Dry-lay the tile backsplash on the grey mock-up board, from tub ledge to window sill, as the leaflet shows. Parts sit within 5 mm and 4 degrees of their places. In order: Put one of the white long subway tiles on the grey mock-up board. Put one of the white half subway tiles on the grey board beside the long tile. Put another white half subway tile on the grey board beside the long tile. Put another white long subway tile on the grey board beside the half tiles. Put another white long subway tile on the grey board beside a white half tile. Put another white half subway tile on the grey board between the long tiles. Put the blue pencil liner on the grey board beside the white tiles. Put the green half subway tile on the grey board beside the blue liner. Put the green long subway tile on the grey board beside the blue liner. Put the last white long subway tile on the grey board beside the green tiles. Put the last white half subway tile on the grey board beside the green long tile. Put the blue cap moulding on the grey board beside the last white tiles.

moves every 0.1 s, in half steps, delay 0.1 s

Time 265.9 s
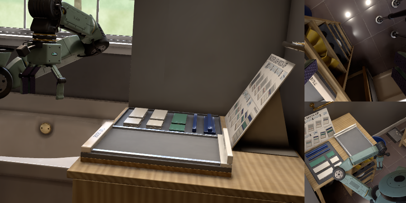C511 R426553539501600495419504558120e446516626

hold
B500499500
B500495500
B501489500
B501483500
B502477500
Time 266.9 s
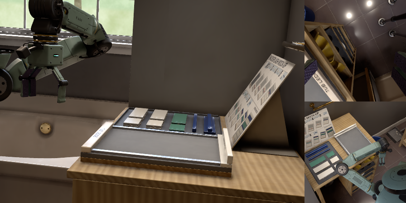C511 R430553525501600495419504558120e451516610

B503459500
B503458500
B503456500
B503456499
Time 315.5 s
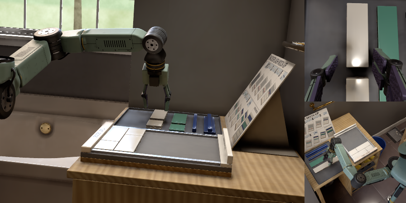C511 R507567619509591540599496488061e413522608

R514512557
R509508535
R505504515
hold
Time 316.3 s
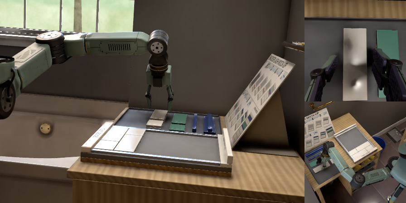C511 R509570630509591541599496487061e414525609

R501528498
R501526498
R500518500
R500512500
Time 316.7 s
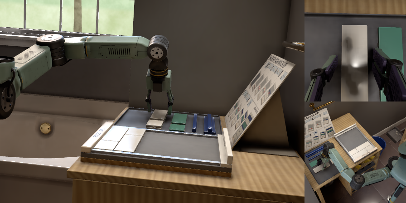C511 R510575630509591541599496488061e414527610

hold
hold
hold
R500500500500500500482
hold
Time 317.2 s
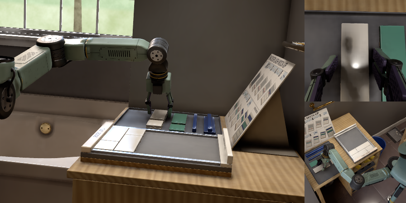C511 R510576630509591541599496487061e414527610

hold
hold
hold
hold
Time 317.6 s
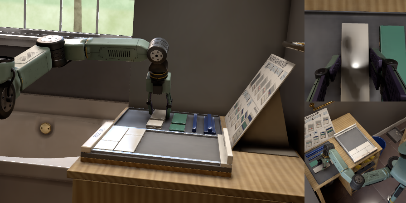C511 R510576630509591541599496487052e414527610

hold
hold
R500494500
R500484497
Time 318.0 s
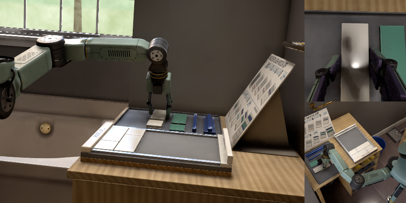C511 R510576630509591541599496487051e414527610

R500470482e503492497
R499460459
R499456435
R499460416
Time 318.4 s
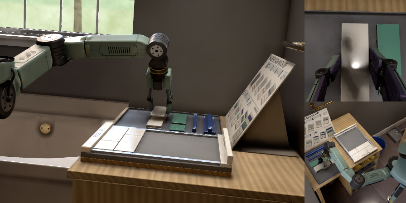C511 R510570624509591541599495487051e415524608

R500470404
R498478400
R496484398
R497486394
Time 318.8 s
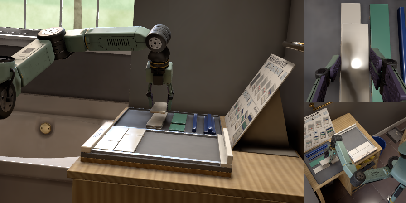C511 R509564604509591541599495487051e418519605

R498492397
R497494394
R497496394
R497498394
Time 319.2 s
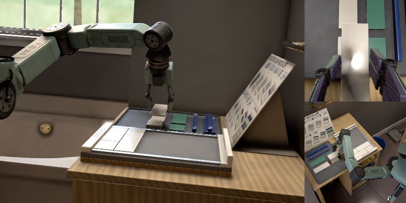C511 R508562583509591541599496487051e425515601

R497500394
R499502398e552494468
R499504395
R497508394
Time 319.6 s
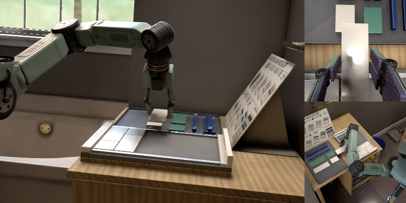C511 R508562561509591541599496487051e436513594

R498508400
R499510414
R499512435
R497514458
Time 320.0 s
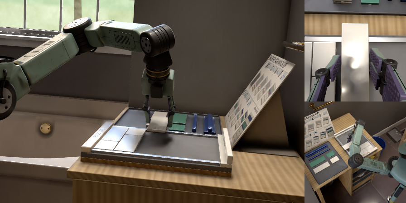C511 R507564542509591541599496487051e446511586

R499510477
hold
hold
hold
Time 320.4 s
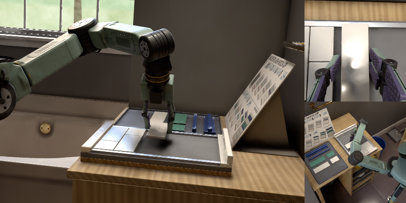C511 R507566537509591541599496487051e447511584

R500512500
R501524498
R501528498
R500522500
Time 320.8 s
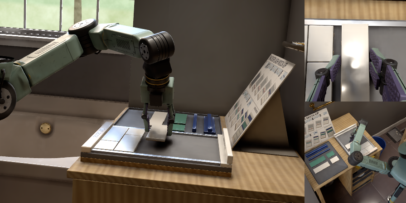C511 R507569537509591541599496487051e448513585

R500516503
R502512504
R500506503
hold
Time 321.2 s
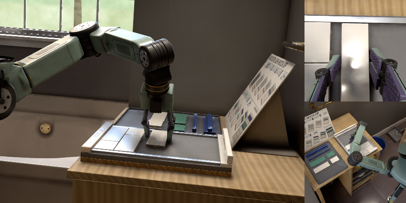C511 R508572538509591541599496487051e448514585

hold
R500502500500500500510
hold
hold
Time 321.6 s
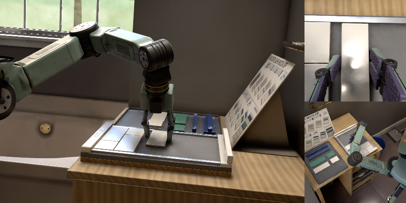C511 R507572538510591541599495487054e448514586

hold
R500498500500500503500
R500494506501500508500
R501490511502500515500
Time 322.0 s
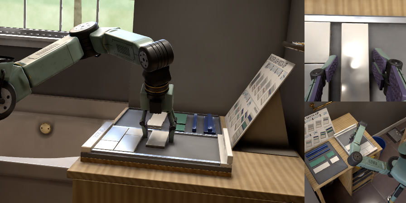C511 R507572538508591541599497487061e448514585

R491492513
R481496510
R475500510
R478500507e488504514
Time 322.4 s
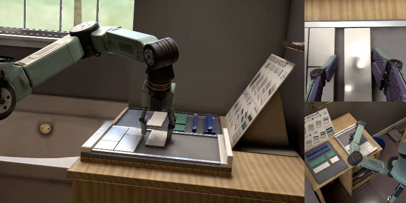C511 R505571540503591542599503487061e447513586

R482500505
R489500504
R493500502
hold
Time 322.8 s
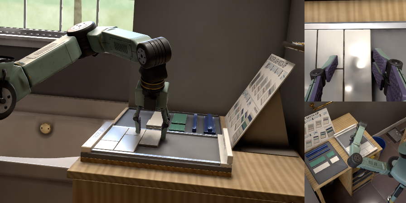C511 R502571541503591541599502487062e445514588

hold
R503492503
R509480511
R511468533500500500500
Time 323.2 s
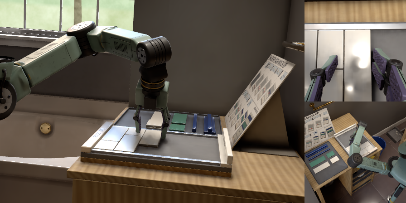C511 R503569542503591542599502487061e445513588

R509462559498500499500
R506468588498500496500
R501482605498500493500
R500496612498500493500
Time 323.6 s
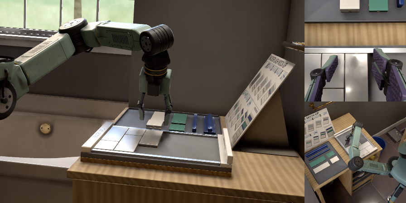C511 R504563558505591540599500487061e435512595

R500506615500500494500
R503514612500500494500e443528540
R504518607e450530536
R503520599
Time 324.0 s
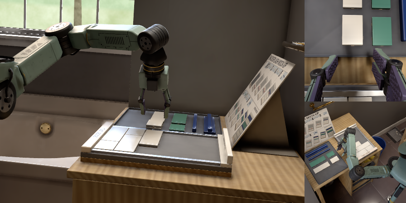C511 R505566581509592539599496487061e422518604

R504520586
R504520562
R502514537501500498500
R501508517
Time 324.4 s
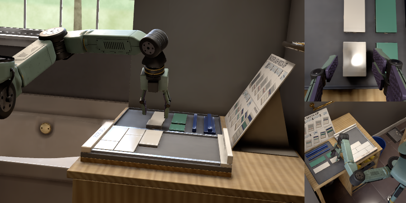C511 R505569595509592539599496487061e417521607

hold
hold
hold
R500510500
R500520500
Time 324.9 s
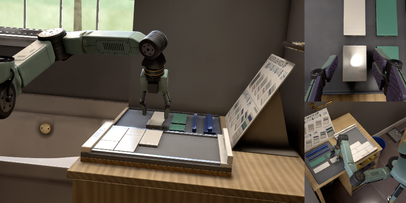C511 R505570596509591540599495488061e417521607

R500528500
R500526500
R501518498
R500510500
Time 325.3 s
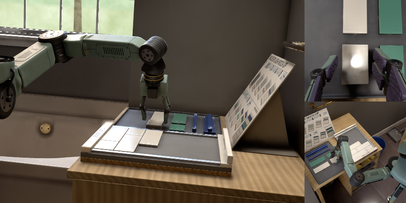C511 R505575596509591540599496488061e417524608

R500506500
R500504500500498500500
hold
R500500500
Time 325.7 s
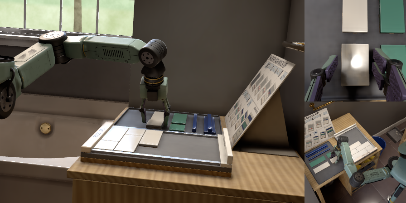C511 R506576596509591540599495488061e418524608

R499498502500500500482
hold
R500500500
hold
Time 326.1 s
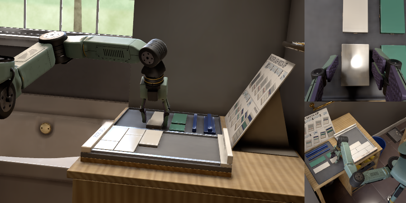C511 R505576596509591540599495488053e417524608

hold
hold
hold
R500500500500500500490
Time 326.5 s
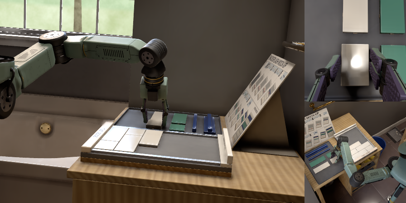C511 R505576596509591540599495488051e417524608

hold
R501490496
R501476490
R501460469497500500500
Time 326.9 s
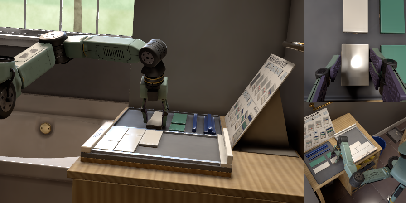C511 R506575595509591540599495488051e418523607

R498454445
R498458418497500500500
R500468404496500502500
R500474394494500500500
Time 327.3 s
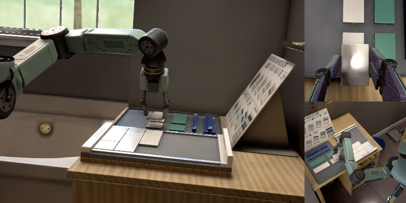C511 R505566582509592538599495488051e423517603

R500482391494500500500
R497488391494500500500e552490468
R497492391493500502500e557494465
R499494390
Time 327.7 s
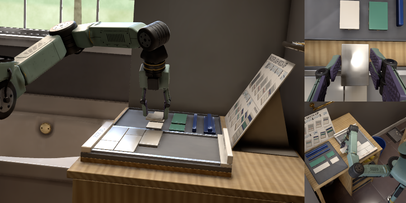C511 R505563560509593535599495489051e433515597

R499496392496500502500
R499500390494500500500
R499502390493500502500
R499504392493500502500
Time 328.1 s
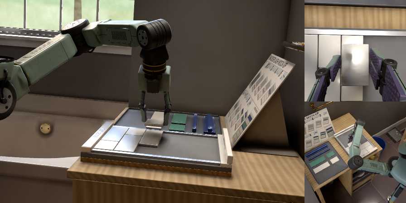C511 R504562537508594532599495489051e445511587

R499508392494500500500
R498512402496500499500e551504449
R499512416496500499500
R499514441
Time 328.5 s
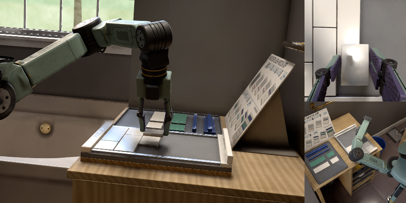C511 R504564516508595529599495489051e455511575

R501512466
R499508486
hold
hold
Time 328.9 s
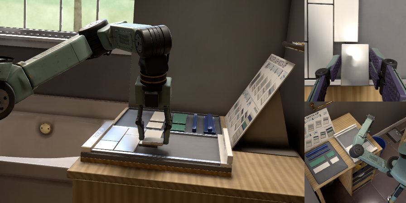C511 R504566509508596528599495489051e458512573

hold
R502510501
R502520501
R502524504
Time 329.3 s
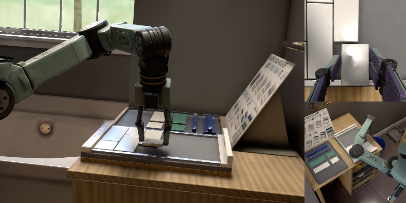C511 R504568510508596528599495489051e458512573

R502522504
R500516503508500499500
R500512497518500497500
R498508496521500497500
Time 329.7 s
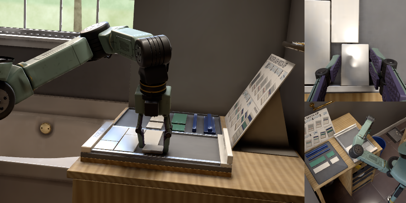C511 R504572510508594534599495489051e459512571

R500506497514502499500
R500502500506500500500
hold
hold
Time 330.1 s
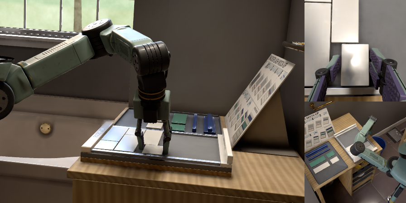C511 R504572510509591540599495489051e461511567

hold
R500502500500500500510
hold
hold
hold
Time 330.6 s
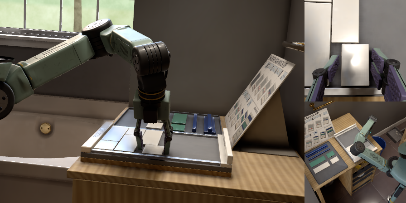C511 R504573510509591540599495489061e461511567

R500496503500500506500
R502492507502500513500
R496492510501500514500
R485494508
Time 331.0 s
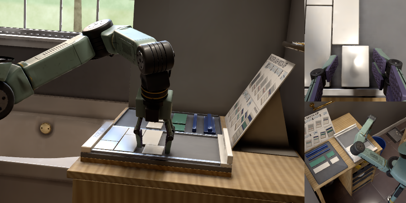C511 R504572511503591540599502488061e462512567

R476498506
R475500502
R480500501
R486500501
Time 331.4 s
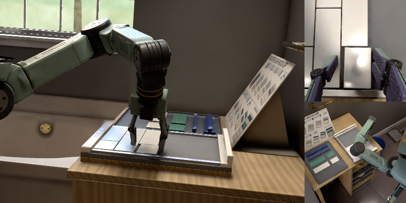C511 R499571512502591540599503488061e460511569

R490500502
hold
hold
R505492504
R514484512
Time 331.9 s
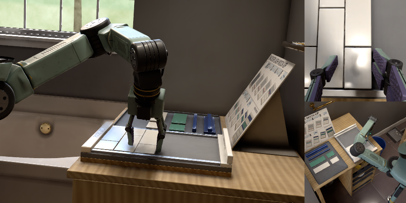C511 R499571512503592540599502489062e459510569

R523474531
R530468553
R533468577e471502542
R536474593498500499500
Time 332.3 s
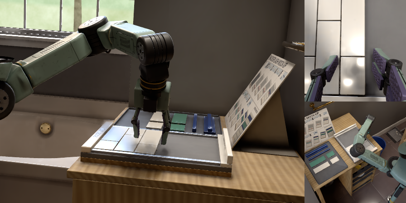C511 R504566520502592540599503489061e455509574

R539480601
R541484602498500499500
R539488601497500497500
R539492604496500499500
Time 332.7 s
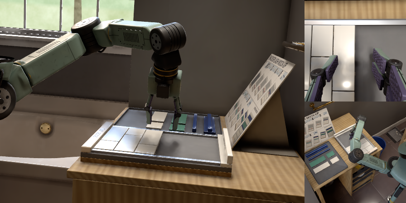C511 R512561540502592538599502488061e448511584

R539494604
R539498601498502499500
R539500601
R541500602497500497500
